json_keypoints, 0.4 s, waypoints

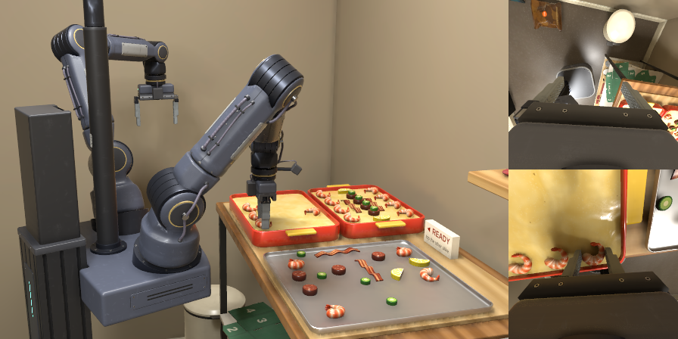R 368 -101 65, 0 0 -100, -41 -91 1, 44. L 311 432 265, 0 0 -100, 96 -27 0, 110. Base. Camera -488 -1331 601, 54 80 -25, 83 -56 0
{"right": {"points": [368.6, -100.1, 184.8, 381.1, -71.1, 64.6, 354.9, -129.9, 64.9]}, "left": {"points": [310.3, 432.2, 384.9, 373.2, 415.1, 265.0, 247.9, 449.8, 264.8]}, "base": [0.0, 0.0, 0.000]}

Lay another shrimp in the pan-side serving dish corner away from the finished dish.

{"right": {"points": [368.1, -101.9, 181.0, 380.4, -73.6, 60.9, 354.9, -130.9, 61.1]}, "base": [-0.1, 0.2, 0.000]}
